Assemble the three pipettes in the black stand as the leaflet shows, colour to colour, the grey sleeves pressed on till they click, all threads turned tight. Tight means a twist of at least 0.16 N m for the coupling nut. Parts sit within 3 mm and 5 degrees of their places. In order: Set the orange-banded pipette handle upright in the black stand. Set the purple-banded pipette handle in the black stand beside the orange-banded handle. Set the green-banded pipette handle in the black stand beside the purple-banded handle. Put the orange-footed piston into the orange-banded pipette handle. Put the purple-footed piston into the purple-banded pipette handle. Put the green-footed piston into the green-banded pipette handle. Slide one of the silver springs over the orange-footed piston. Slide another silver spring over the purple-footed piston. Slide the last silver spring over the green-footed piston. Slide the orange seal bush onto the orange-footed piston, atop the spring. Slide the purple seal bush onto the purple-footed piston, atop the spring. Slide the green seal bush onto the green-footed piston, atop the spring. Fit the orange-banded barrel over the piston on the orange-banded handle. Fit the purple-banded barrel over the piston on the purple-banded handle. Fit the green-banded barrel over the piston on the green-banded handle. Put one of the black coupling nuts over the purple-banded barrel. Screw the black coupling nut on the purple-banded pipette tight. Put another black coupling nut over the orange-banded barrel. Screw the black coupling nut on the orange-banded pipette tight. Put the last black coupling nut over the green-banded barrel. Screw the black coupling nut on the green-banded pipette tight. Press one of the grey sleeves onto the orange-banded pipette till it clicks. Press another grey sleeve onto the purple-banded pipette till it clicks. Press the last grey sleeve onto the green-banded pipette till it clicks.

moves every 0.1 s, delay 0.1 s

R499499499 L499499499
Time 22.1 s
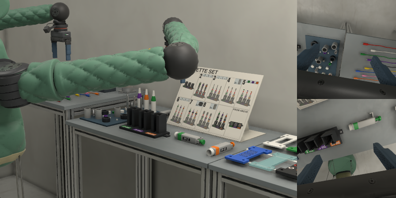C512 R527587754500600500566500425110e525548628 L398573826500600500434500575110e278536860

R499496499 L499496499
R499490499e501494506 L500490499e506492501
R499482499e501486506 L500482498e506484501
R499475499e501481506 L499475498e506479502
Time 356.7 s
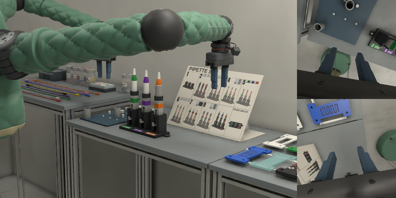C512 R567582694500600500430500429046e510521580 L445597820501600500582500442042e328505862

L461533529500496500500e471523509
L467537525500497501500e478524508
L472542521500497500500e485525507
L481545514e494528507
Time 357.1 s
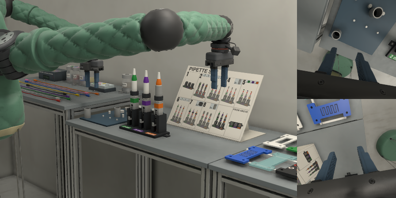C512 R567582694500600500430500429046e510521580 L431610830500600500584500446042e317512865

L487545509500499500500e499537508
L493535505e505534506
L496522502
L499508500
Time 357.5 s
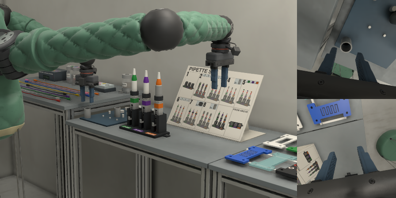C512 R567582694500600500430500429046e510521580 L426628835500600500585500448042e313524868

hold
hold
hold
L498503501
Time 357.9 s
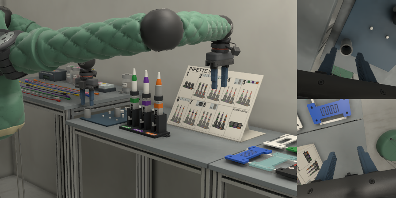C512 R567582694500600500430500429046e510521580 L426630835500600500585500448042e313526868

L498509501
L498516500
L499519500
L499517500
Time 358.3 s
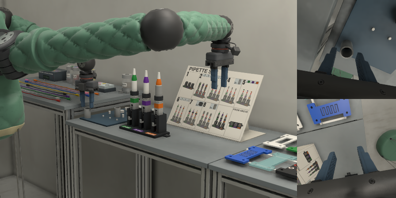C512 R567582694500600500430500429046e510521580 L426634835500600500585500448042e314528868

L499511500
L498505500
L498501499
hold
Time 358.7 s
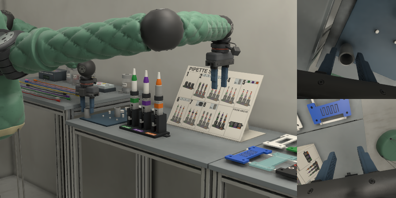C512 R567582694500600500430500429046e510521580 L426640835500600500585500448042e316531869

L499499500500500500460
L499499500500500500460
L499499500500500500460
L499499500500500500470
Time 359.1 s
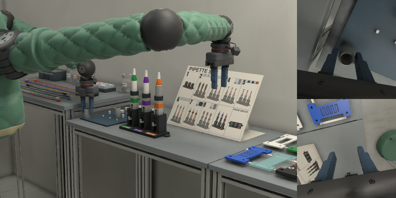C512 R567582694500600500430500429046e510521580 L426640835500600500585500448030e316531869

L498498500
L498492500e506495499
L500483499
L503468497
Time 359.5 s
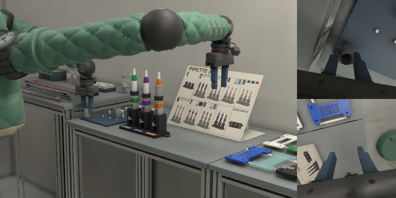C512 R567582694500600500430500429046e510521580 L426638835500600500585500448029e316530869

L507457494
L514451489e514479496
L520450483e522477495
L526456478e531479494
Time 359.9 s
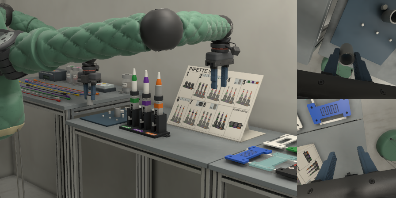C512 R567582694500600500430500429046e510521580 L432618830500600500585500448029e318520867

L531461476e537482493
L534462475e541482491
L534462473e543483489
L533463473e541483488
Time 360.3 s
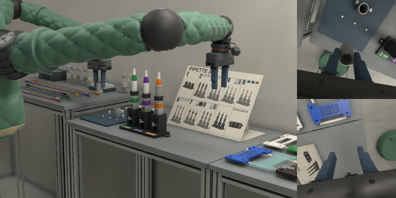C512 R567583694500600500430500429046e510521580 L446602819499600500585501448029e333511863

L533463474e541484487
L534463473e542484485
L534463473e542485483
L534463473e541485482
